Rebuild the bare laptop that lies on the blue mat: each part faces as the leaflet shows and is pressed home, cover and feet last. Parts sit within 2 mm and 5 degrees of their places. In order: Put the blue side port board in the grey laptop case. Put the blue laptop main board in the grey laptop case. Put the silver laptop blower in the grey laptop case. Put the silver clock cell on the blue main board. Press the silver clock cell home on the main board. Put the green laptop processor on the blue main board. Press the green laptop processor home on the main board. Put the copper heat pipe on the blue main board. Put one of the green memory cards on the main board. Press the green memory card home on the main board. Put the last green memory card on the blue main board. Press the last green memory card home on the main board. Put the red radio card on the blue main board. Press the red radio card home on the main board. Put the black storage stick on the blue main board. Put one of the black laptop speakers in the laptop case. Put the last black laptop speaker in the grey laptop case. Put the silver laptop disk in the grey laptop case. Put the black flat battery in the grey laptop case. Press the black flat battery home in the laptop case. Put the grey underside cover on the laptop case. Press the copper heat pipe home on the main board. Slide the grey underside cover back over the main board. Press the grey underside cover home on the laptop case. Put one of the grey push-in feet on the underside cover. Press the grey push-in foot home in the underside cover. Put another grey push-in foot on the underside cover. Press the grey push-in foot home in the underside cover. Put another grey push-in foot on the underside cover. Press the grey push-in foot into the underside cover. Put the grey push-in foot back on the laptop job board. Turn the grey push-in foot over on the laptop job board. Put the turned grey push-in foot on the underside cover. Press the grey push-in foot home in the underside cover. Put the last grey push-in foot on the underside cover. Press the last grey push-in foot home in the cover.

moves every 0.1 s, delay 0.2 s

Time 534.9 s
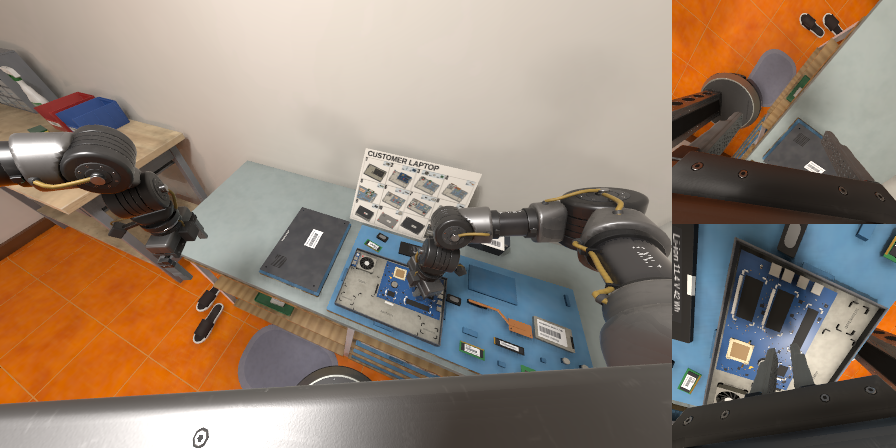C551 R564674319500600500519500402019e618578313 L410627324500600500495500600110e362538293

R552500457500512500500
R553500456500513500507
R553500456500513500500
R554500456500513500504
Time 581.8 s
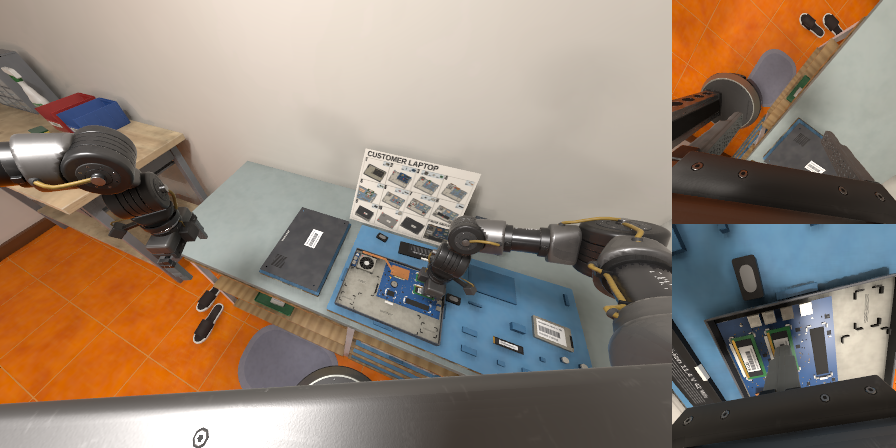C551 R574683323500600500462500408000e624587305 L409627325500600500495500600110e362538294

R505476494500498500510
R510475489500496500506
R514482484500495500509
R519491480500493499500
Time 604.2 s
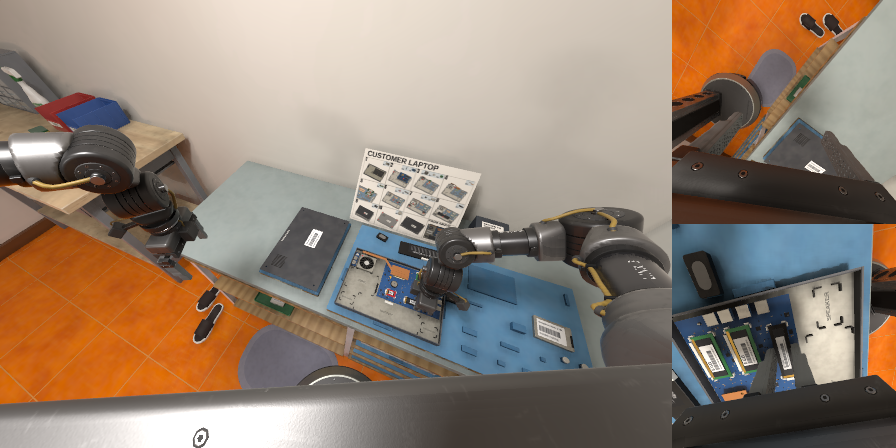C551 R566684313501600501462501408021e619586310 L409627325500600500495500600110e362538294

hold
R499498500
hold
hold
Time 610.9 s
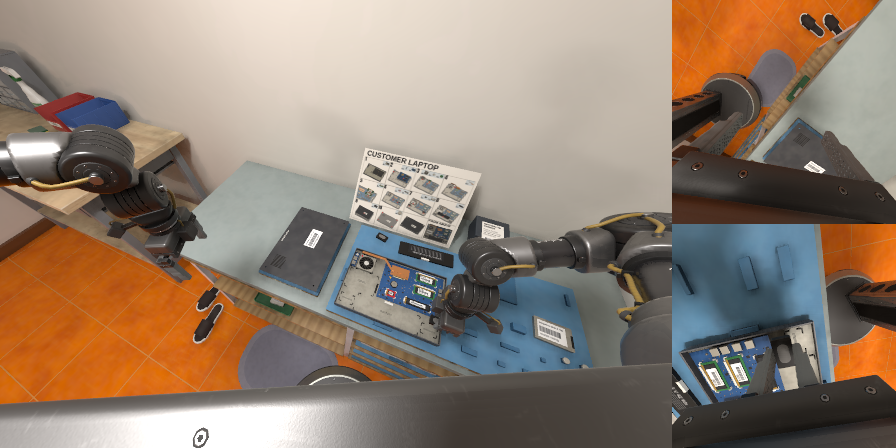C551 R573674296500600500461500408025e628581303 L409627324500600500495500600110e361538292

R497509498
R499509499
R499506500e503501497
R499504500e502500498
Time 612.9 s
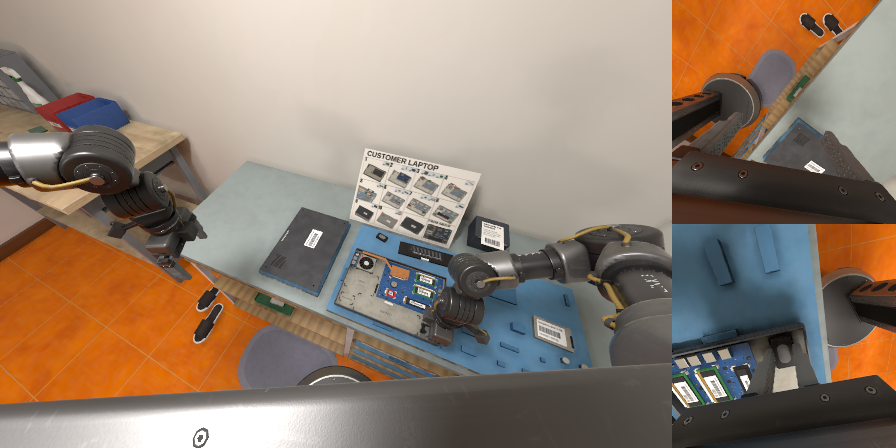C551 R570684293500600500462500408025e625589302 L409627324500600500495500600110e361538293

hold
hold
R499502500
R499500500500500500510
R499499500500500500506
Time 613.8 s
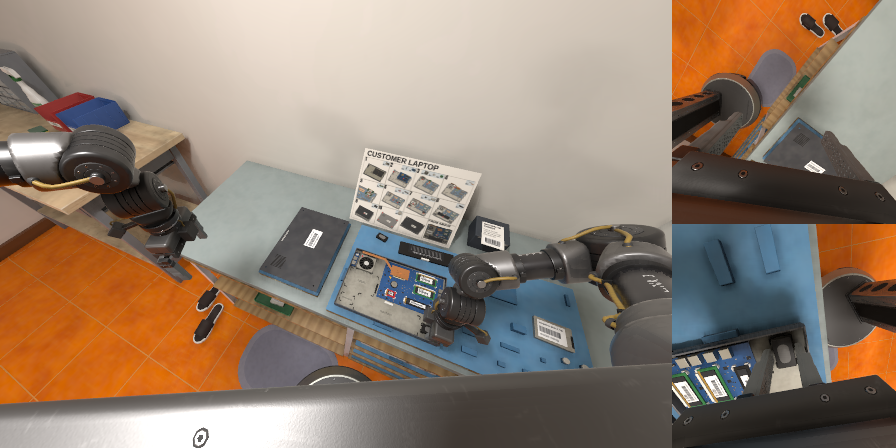C551 R570684293500600500462500408031e625588302 L409627324500600500495500600110e361538293

hold
hold
R499495500
R499489501
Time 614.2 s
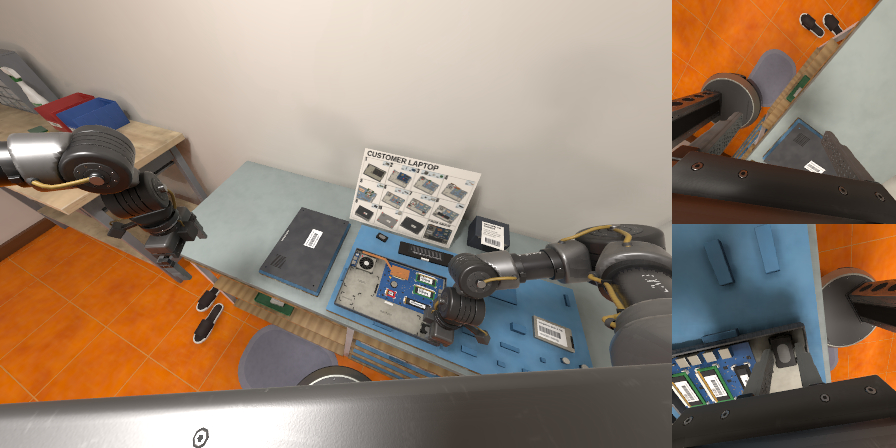C551 R570683293500600500462500408031e625589302 L409627324500600500495500600110e361538293

R499481504
R497476508500501500500
R495480516500502500500
R492488522500503499500
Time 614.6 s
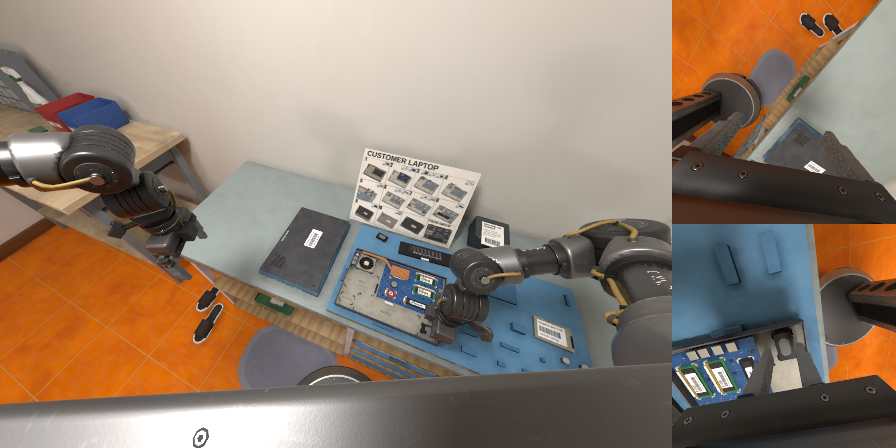C551 R570678294500600500462500408031e625586303 L409627324500600500495500600110e361538293

R490495530500504499500
R488498536500505500503
R487500544500505500500e489491513
R486500549500505500500e484491516
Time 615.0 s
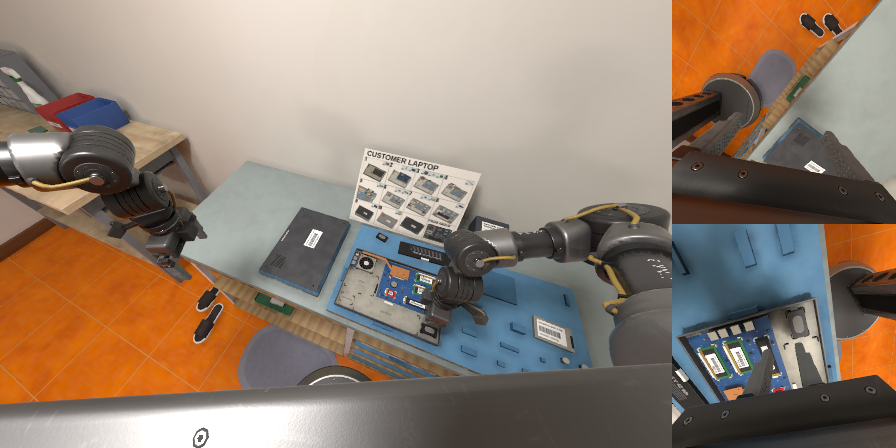C551 R567674304500600500457500409031e622581308 L409627324500600500495500600110e361538293

R484500557500505500500e480492518
R483500562500505500500e476494518
R481500568500505500500e470495520
R480500569501505500500e465496521
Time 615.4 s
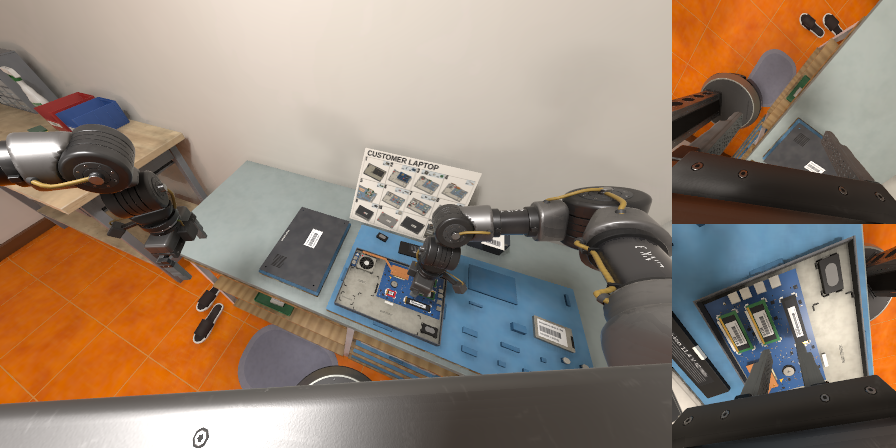C551 R562673324500600500451500413034e616578315 L409627324500600500495500600110e361538293

R480500567501505500500
R482500564501505499500
R484499557500505499500
R485499551501504500500
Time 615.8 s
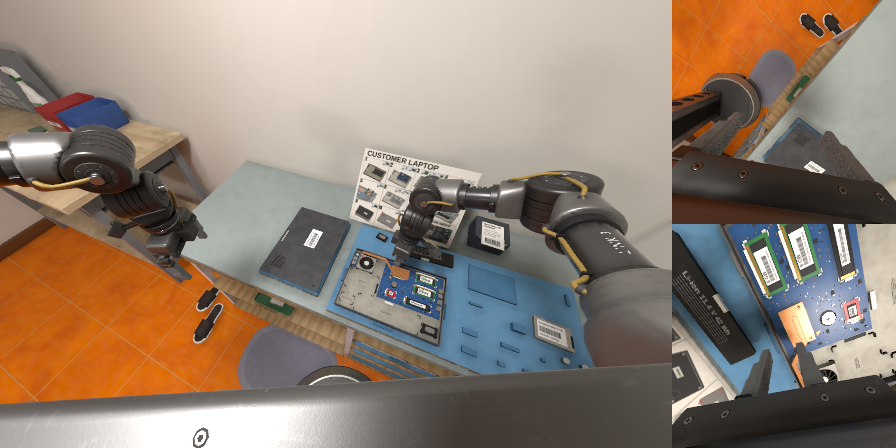C551 R554674352500600500445499416034e601576323 L409627324500600500495500600110e361538293

R488501543501504500500
R490504537501503500500
R492507529500502499500
R494509523
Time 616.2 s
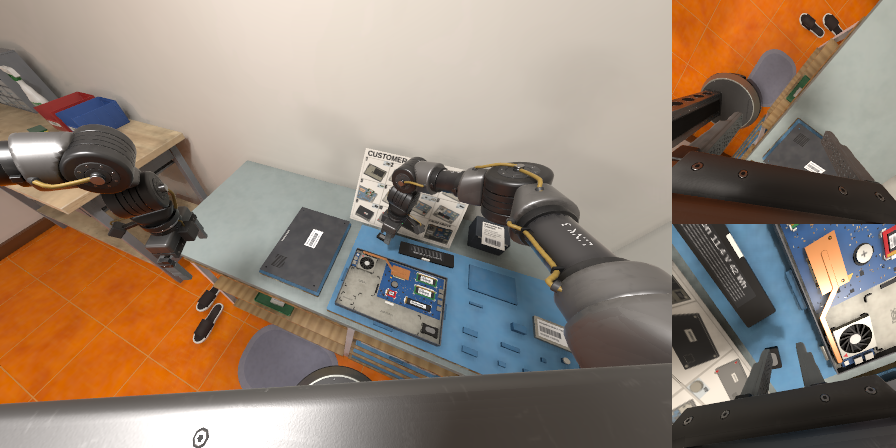C551 R550673371500600499440499420034e585576329 L410627324500600500495500600110e362538293

R496511515501501499500
R497511510
R498510505
R499508502
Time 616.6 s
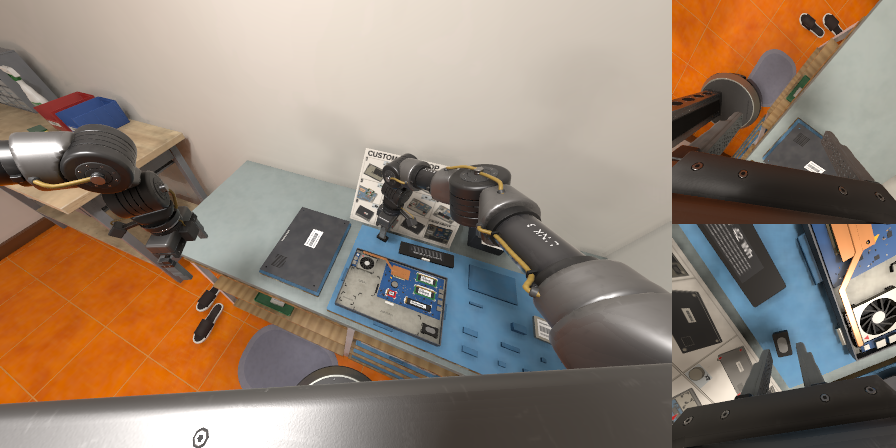C551 R548677380500600500439500421034e570579330 L410627324500600500495500600110e362538293

R500506500
R500503500500500500500
hold
hold
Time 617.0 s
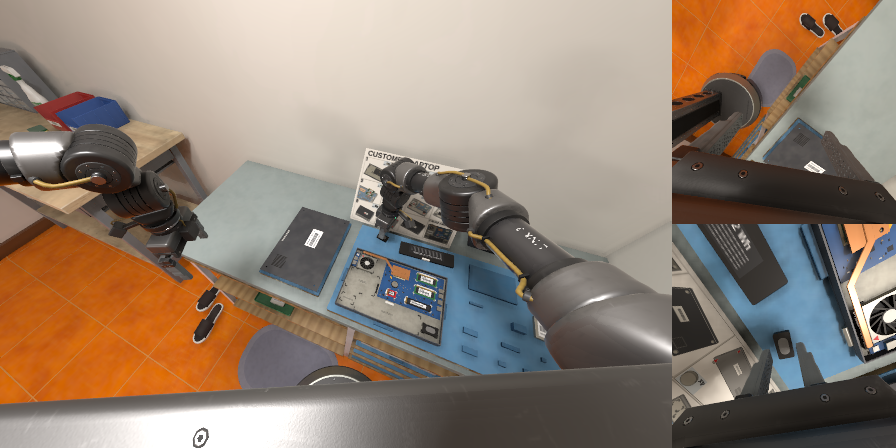C551 R548680381500600500439500421034e565582330 L410627324500600500495500600110e363538293

hold
hold
hold
R498500500
hold
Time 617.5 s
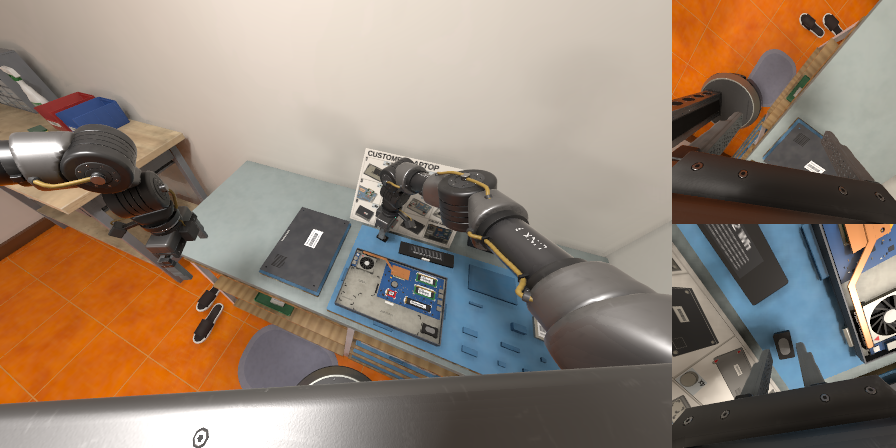C551 R547680381500600500439500421034e565582330 L410627324500600500495500600110e362538293

hold
hold
R499507500
R499513500500501500497
R498516500
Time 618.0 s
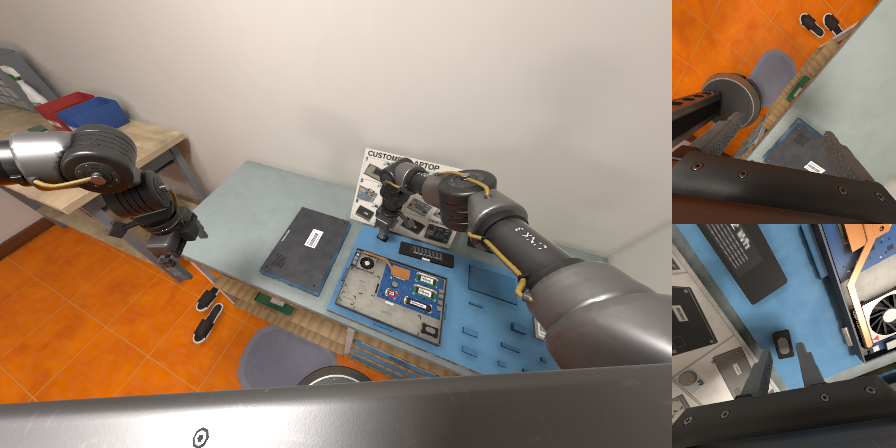C551 R547680381500600500439500421034e565582330 L410627324500600500495500600110e362538293

R499513501
R498508501
hold
R499501500
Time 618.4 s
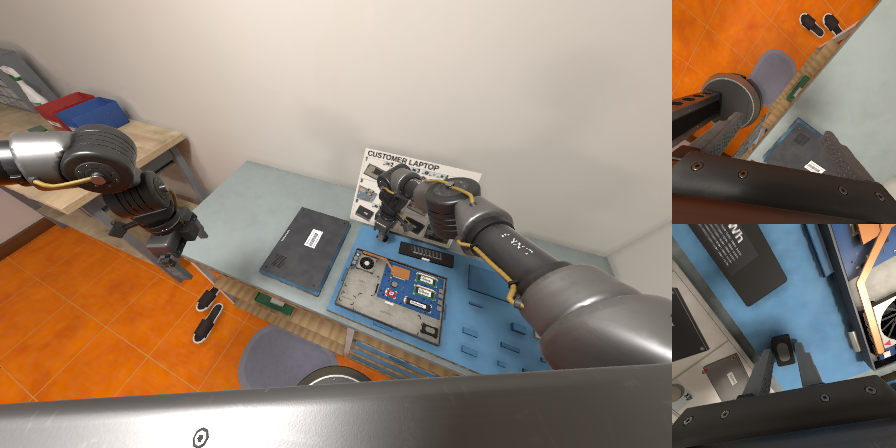C551 R547685380500600500438500421031e558586328 L410627324500600500495500600110e362538293

R500501499500500500495
hold
hold
hold
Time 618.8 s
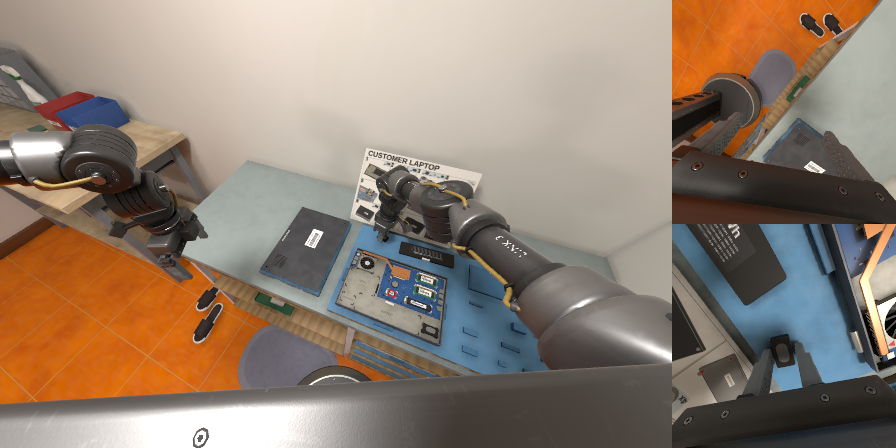C551 R547686381500600500438500421031e558587328 L410627324500600500495500600110e363538293

R499500500500500500490
hold
hold
hold
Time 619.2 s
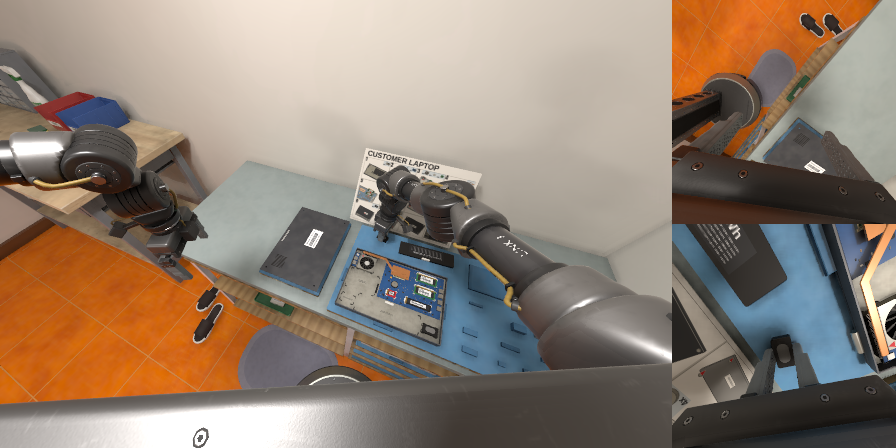C551 R547686381500600500438500421025e557587328 L410627324500600500495500600110e362538293

R499495500
R499488500
R499478498
R497471495500499500500
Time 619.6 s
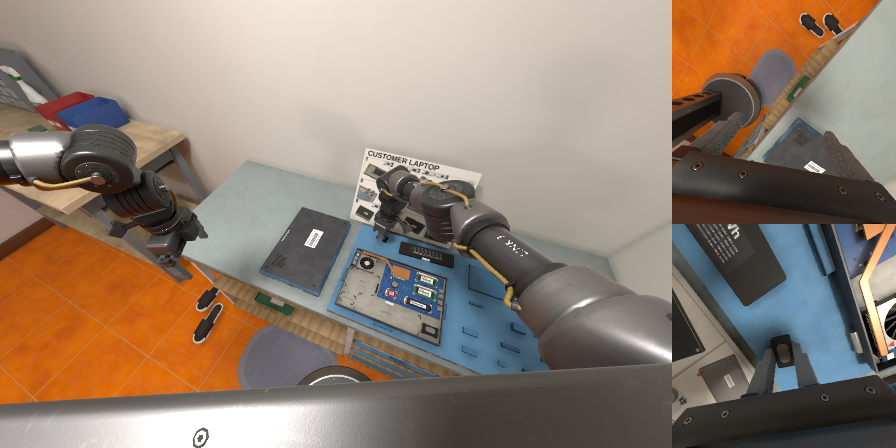C551 R547686380500600500438500421025e558586328 L410627324500600500495500600110e363538293

R494473489500497500500
R490481483499496500500e523485503
R485490476499496500500e519491501
R481496471500495500500e518496499
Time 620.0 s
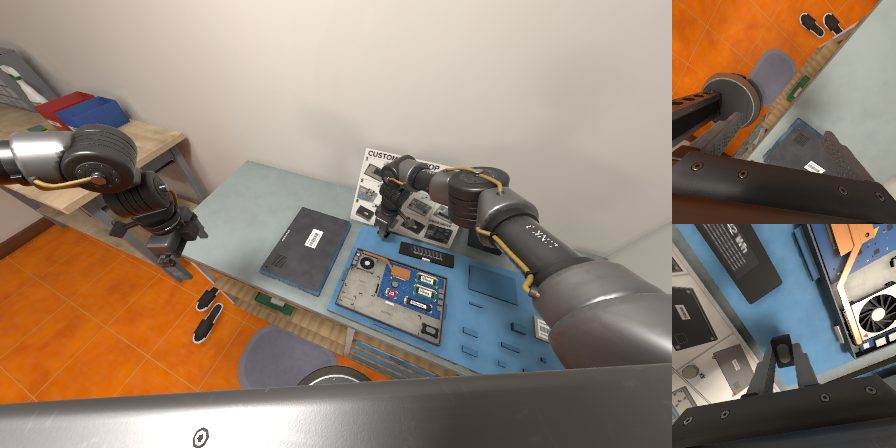C551 R546676379500600501439501420025e571579330 L410627324500600500495500600110e363538293

R477500464500494500500
R473500458499494500500
R470500452499494500500
R468500447500494500500
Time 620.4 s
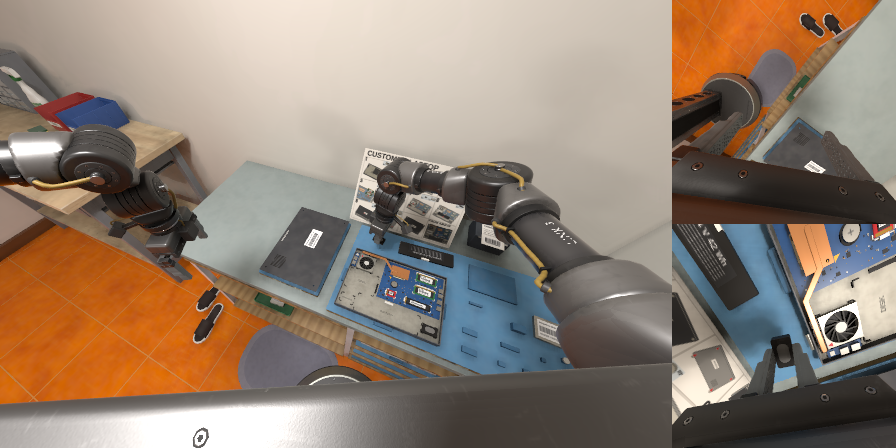C551 R539673367500600501445501416025e577577330 L409627324500600500495500600110e361538293

R466500445500494500500e492501501
R467501444499494500500e484498503
R469500449499494500500e479495504
R472501454499494500500e478497503
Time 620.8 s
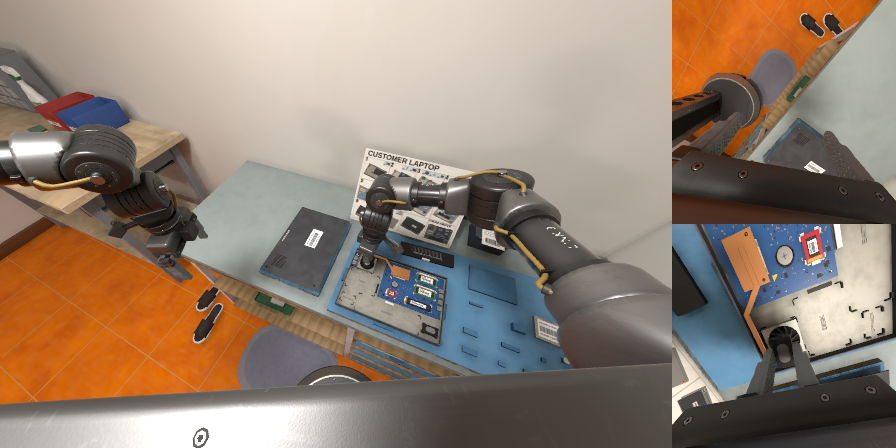C551 R527673347500600501452501412025e578580329 L410627324500600500495500600110e362538293

R476500462499495500500e478499502
R479502467499496500500
R483504473500497500500
R487506479500498500500
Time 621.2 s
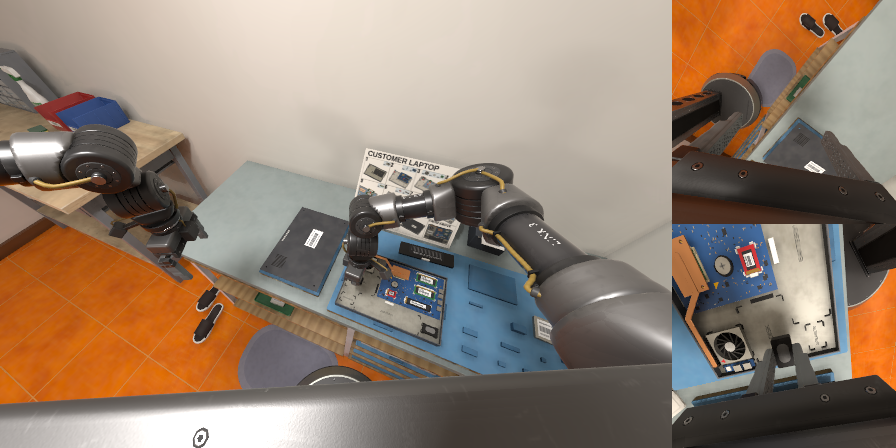C551 R516674328500600500459500409025e570578331 L410627324500600500495500600110e363538293

R491507485
R495508491
R498509496
R499509499
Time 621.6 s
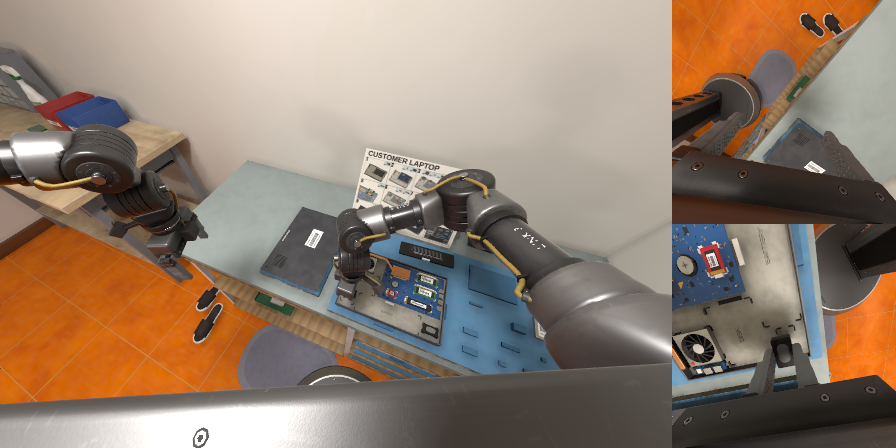C551 R511676319500600500462500408025e564582330 L410627324500600500495500600110e363538293

R500507500
R500505501
R500503501
hold
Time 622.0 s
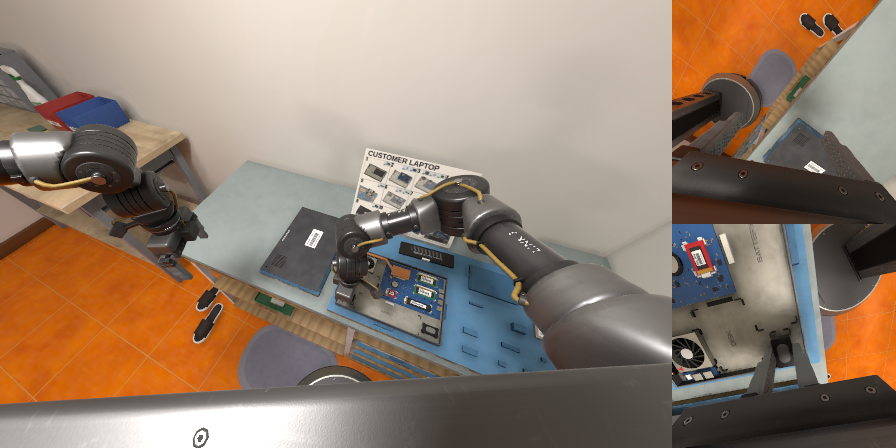C551 R510679318500600500462500408025e563584329 L410627324500600500495500600110e363538293

hold
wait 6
R500501500
R501501500
hold
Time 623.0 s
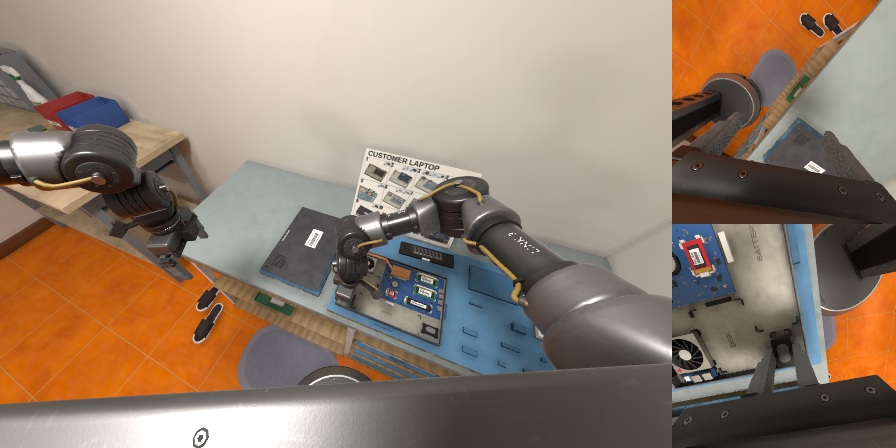C551 R510680318500600500462500408025e564585329 L410627324500600500495500600110e363538293

hold
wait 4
R499504500
R498508501
R499509500
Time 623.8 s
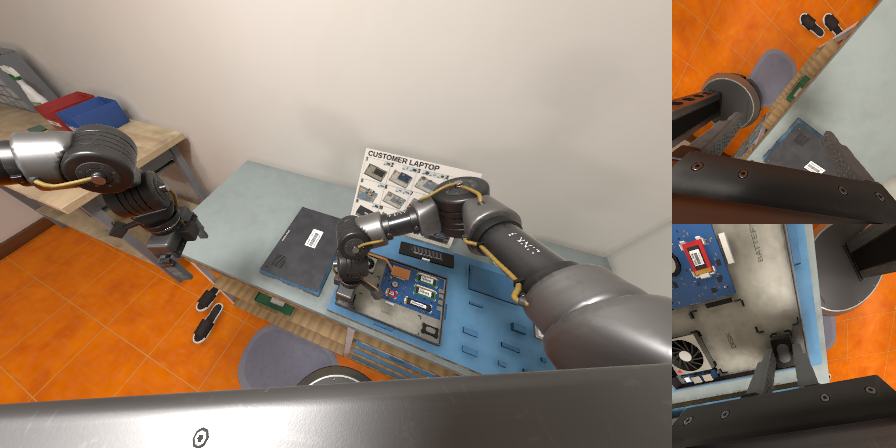C551 R510680318500600500462500408025e564585329 L410627324500600500495500600110e363538293

R499508500
R500507500
R499506500
R500504500
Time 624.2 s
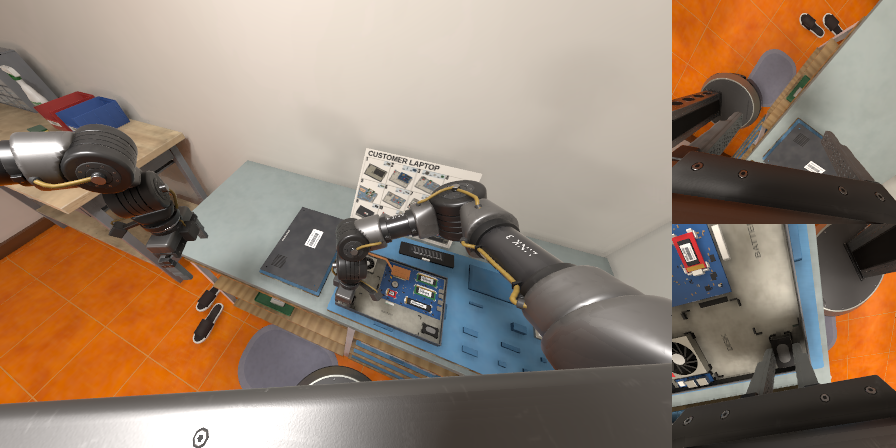C551 R510683318500600500462500408025e563587328 L410627324500600500495500600110e363538293

hold
R500504500500501500500
hold
hold
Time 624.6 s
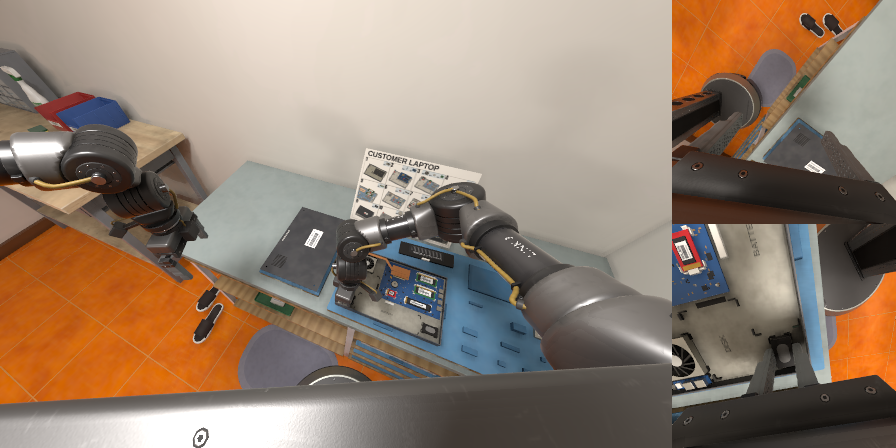C551 R510684319500600500462500408025e563588328 L410627325500600500495500600110e363538294

R500502500
R500500500500500500510
R500499500500500500506
hold
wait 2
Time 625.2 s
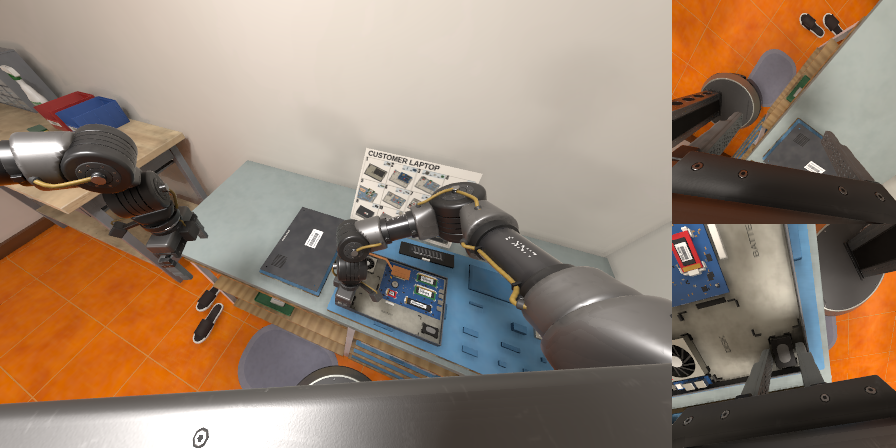C551 R510683318500600500461500408032e564588327 L410627324500600500495500600110e363538293

hold
R500495500
R500489500
R503481500e503484506
R508476499500500500504e505477508
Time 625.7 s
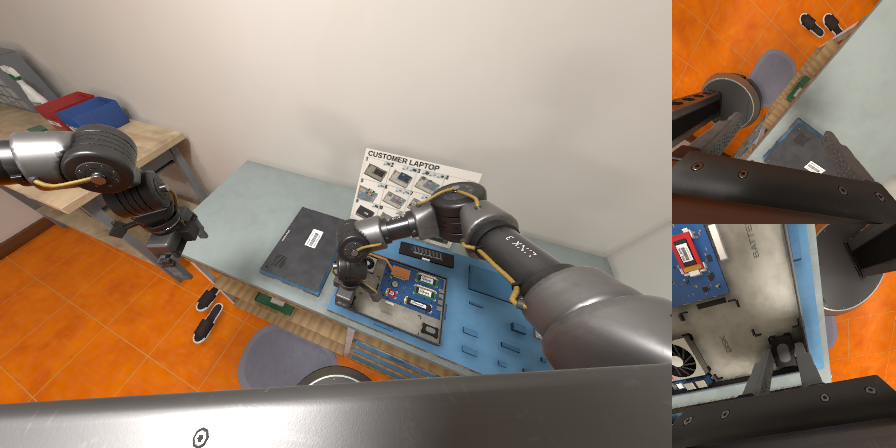C551 R510683318500600500461500408031e564587328 L410627324500600500495500600110e363538293

R515480497e512479507
R521488496500500500512
R529495494
R534498494499501500509
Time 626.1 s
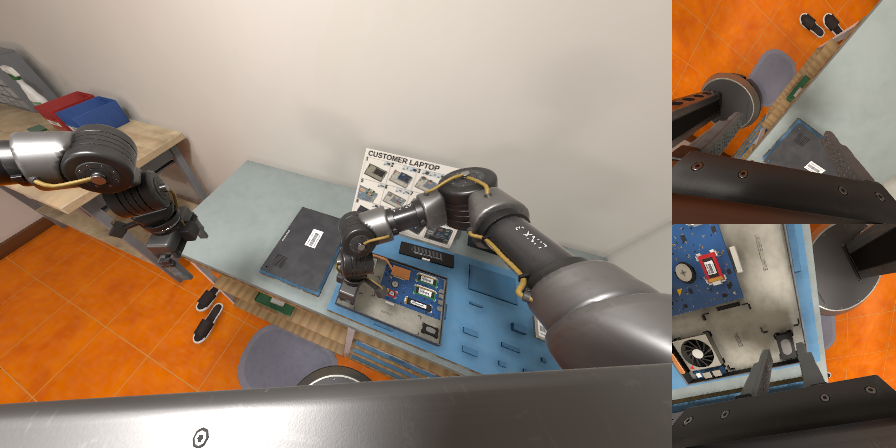C551 R513674318500600501461500408035e566580330 L410627324500600500495500600110e363537293

R542500492
R547501491500501499508
R554501490
R559500489500500500508e559494483
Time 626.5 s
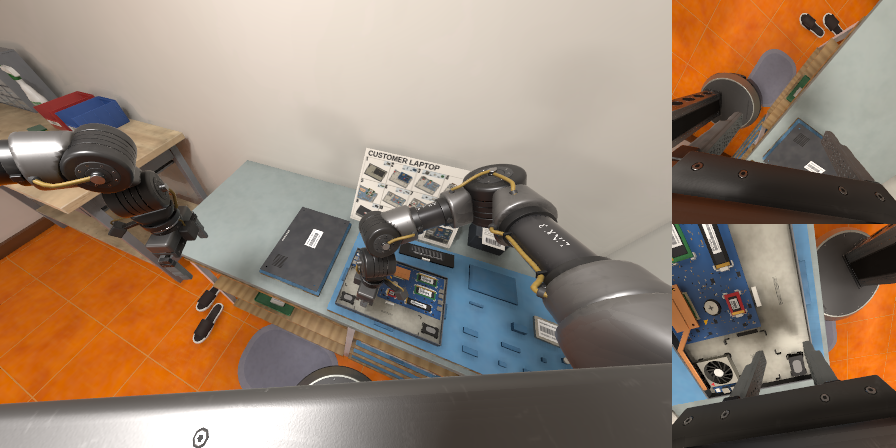C551 R526673315499600500461500408052e580578330 L410627324500600500495500600110e363537293

R563500488e566492476
R565500487500501500508e568491470
R565501486e567491463
R564500488500500500504
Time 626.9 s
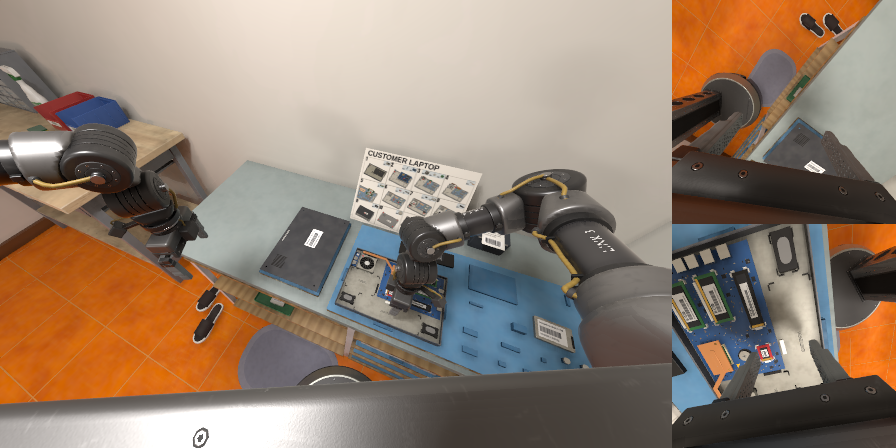C551 R549673311500600500460500408068e602577323 L410627324500600500495500600110e362537293

R564500488
R565500487500501499500
R564499487
R564499487
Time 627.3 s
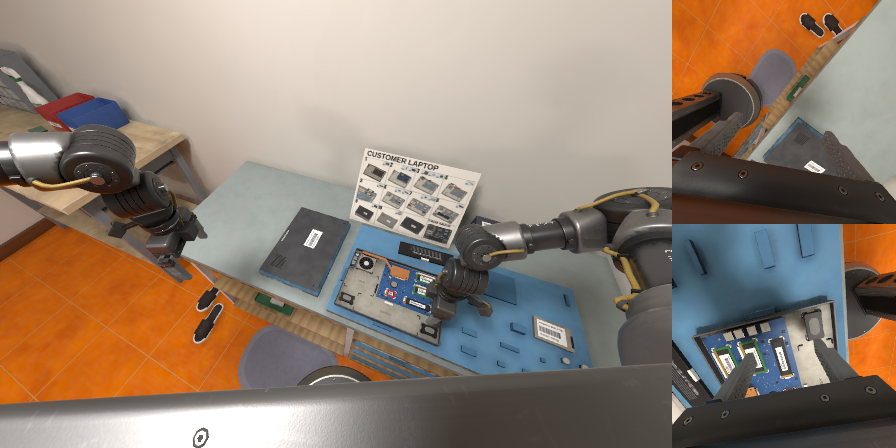C551 R575674306499600500460500408080e627573306 L409627324500600500495500600110e361538293

R564500487
R564500487
R565500487
R564500488500501500500
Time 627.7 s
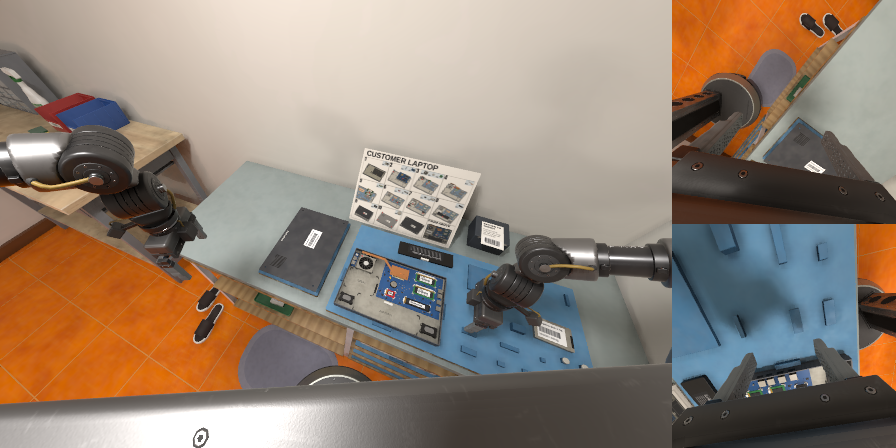C551 R601674301500600500459500409080e646567282 L408627324500600500495500600110e360538292

R565500488
R565500488
R563500488
R560499489
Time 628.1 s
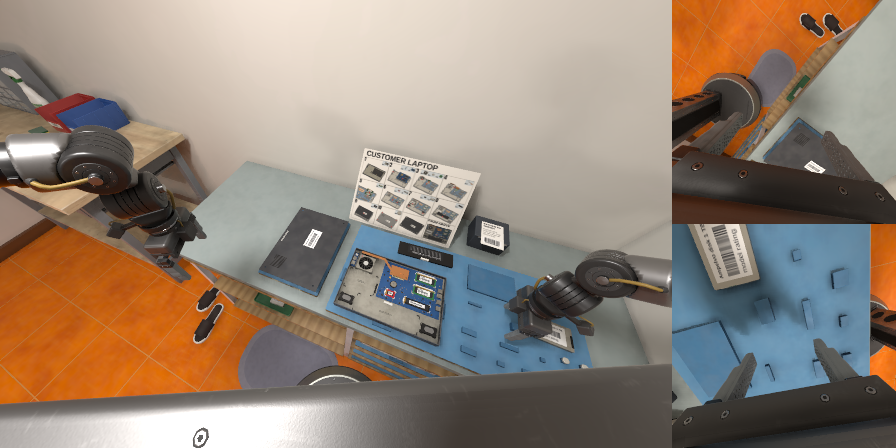C551 R627674295500600500458500409080e654561261 L408627324500600500495500600110e360538292

R553499490500501500500
R547500491
R540501492
R533503493
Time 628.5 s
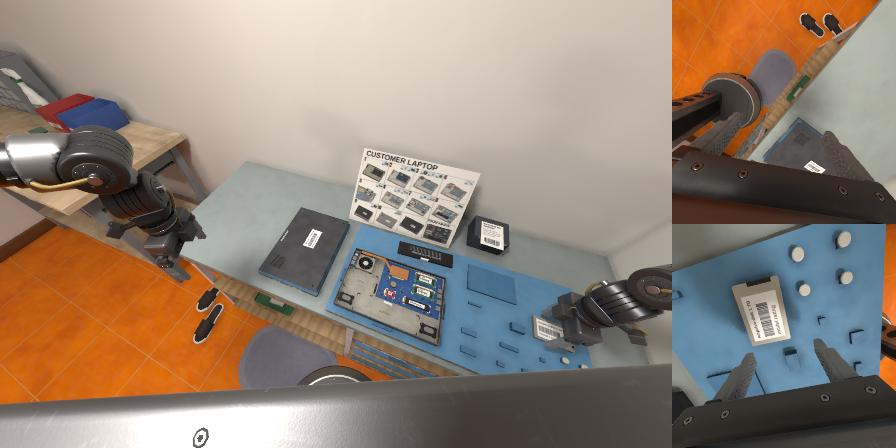C551 R652673291499600500458500409080e656558249 L408627324500600500495500600110e359538292

R526505495
R521507496
R513509497
R508510498
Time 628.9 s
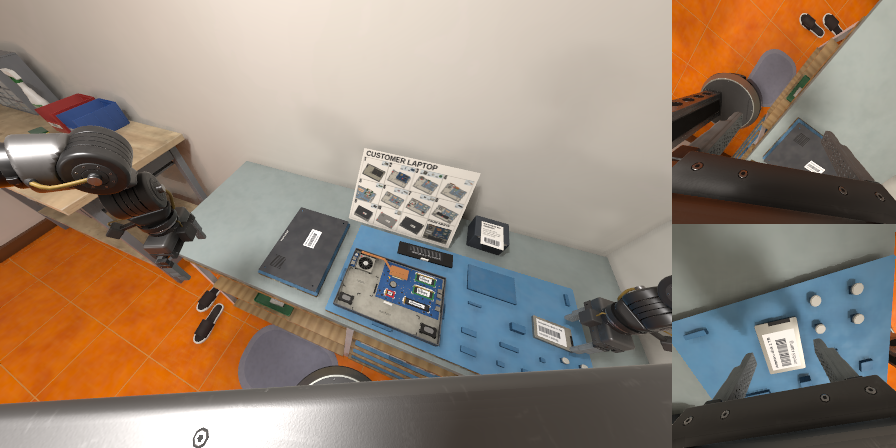C551 R666675288499600500458500409080e656557248 L408627324500600500495500600110e359538292

R503510500
R500508500
R498505499
R498502499
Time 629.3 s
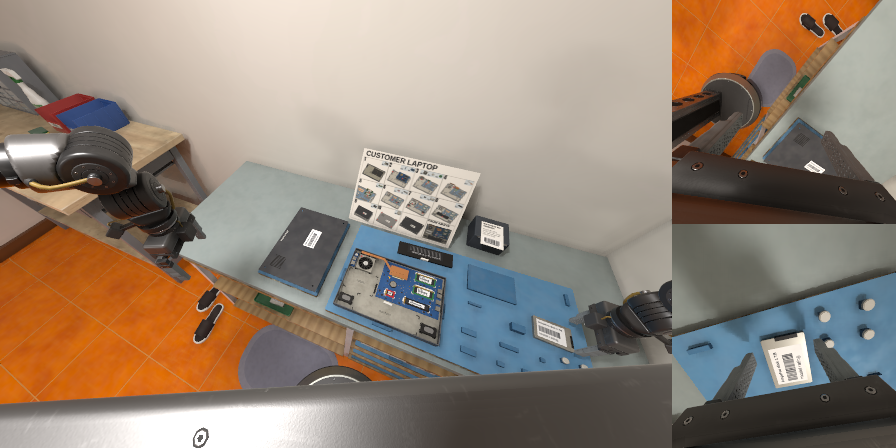C551 R671678287499600500458500409080e656559250 L408627324500600500495500600110e359538292

hold
hold
hold
hold
R498500501
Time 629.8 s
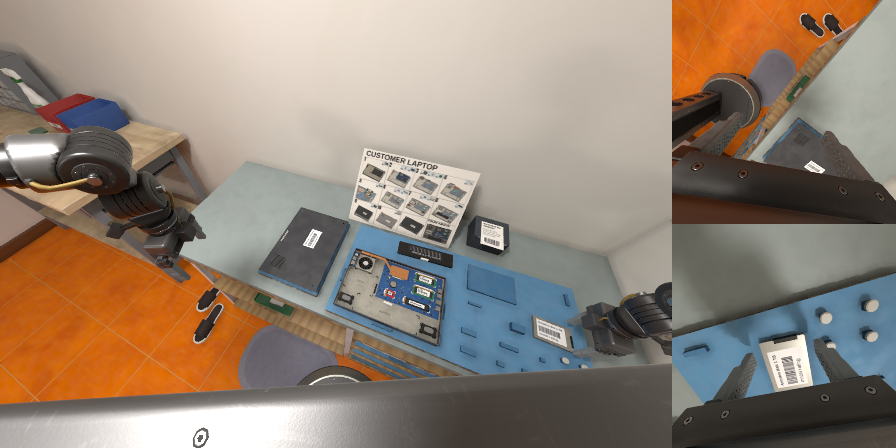C551 R671680287500600500458500409080e656560251 L408627324500600500495500600110e359538292

hold
R498500500
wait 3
R498506500
R498513501500501500496
R498516501
R499513501
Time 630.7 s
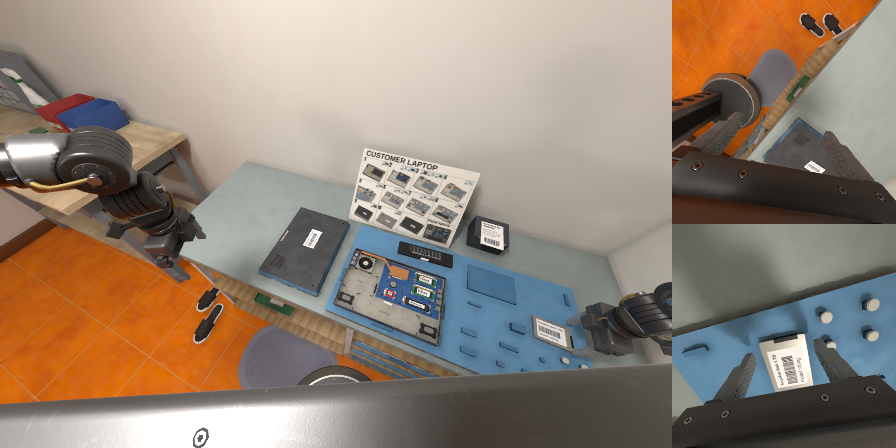C551 R671681287500600500458500409080e656560252 L408627324500600500495500600110e359538292

R498508500
hold
hold
R499499499500500499494
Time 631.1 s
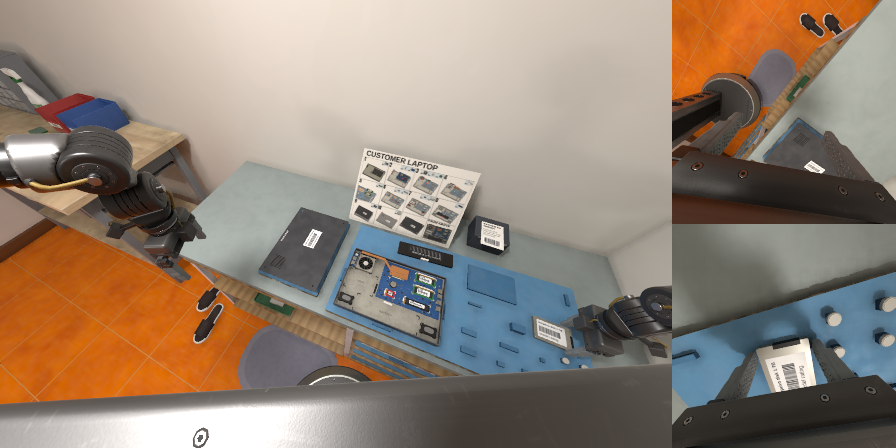C551 R670686287499600500457500410076e655563255 L408627324500600500495500600110e359538292

hold
hold
hold
R498499500500500500490
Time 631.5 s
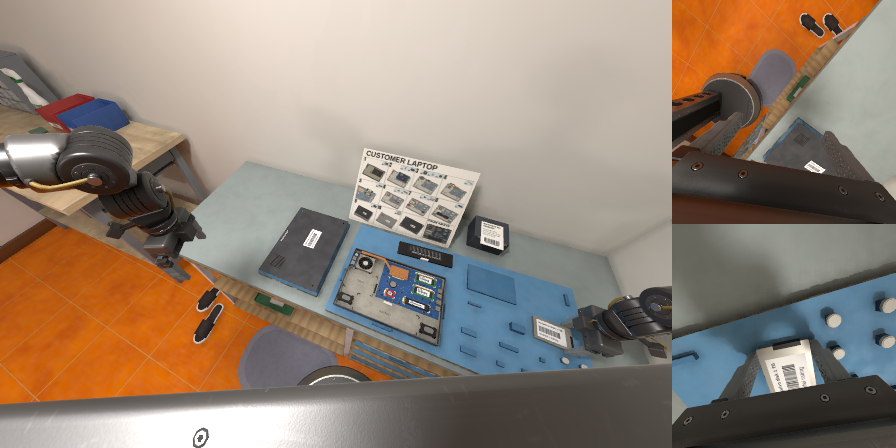C551 R670686287500600500457500410070e655563255 L408627324500600500495500600110e359538292

hold
hold
R499500500
hold
hold
